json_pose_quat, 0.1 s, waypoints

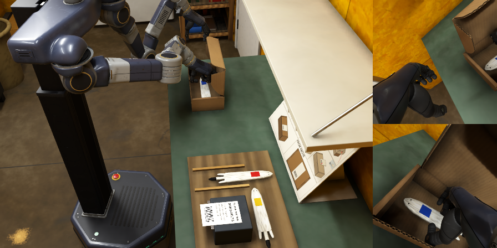R 423 259 867, 0 1 -100, 98 18 0, 29, tips 16 16 107, 16 77 107, 6 44 74, -10 40 66, -21 39 59. L 370 472 972, -8 -2 -100, -98 -17 9, 66, tips 15 -6 125, 21 -87 126, 4 -87 126, -13 -87 121, -28 -90 109. Base. Camera 574 -1123 1870, -13 73 -67, 99 13 -5
{"right": {"position": [0.423, 0.259, 0.867], "rotation": [0.002, -0.641, -0.768, -0.003], "gripper": 0.029, "thumb": [0.016, 0.016, 0.107], "index": [0.016, 0.077, 0.107], "middle": [0.006, 0.044, 0.074], "ring": [-0.010, 0.040, 0.066], "little": [-0.021, 0.039, 0.059]}, "left": {"position": [0.370, 0.472, 0.972], "rotation": [0.033, 0.763, -0.645, -0.027], "gripper": 0.066, "thumb": [0.015, -0.006, 0.125], "index": [0.021, -0.087, 0.126], "middle": [0.004, -0.087, 0.126], "ring": [-0.013, -0.087, 0.121], "little": [-0.028, -0.090, 0.109]}, "base": [0.000, 0.000, 0.000]}

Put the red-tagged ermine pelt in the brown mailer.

{"right": {"position": [0.413, 0.249, 0.913], "rotation": [0.001, -0.643, -0.766, 0.000], "thumb": [0.015, 0.016, 0.107], "index": [0.016, 0.078, 0.108]}, "left": {"rotation": [0.034, 0.761, -0.647, -0.029], "ring": [-0.012, -0.087, 0.121], "little": [-0.027, -0.090, 0.109]}}
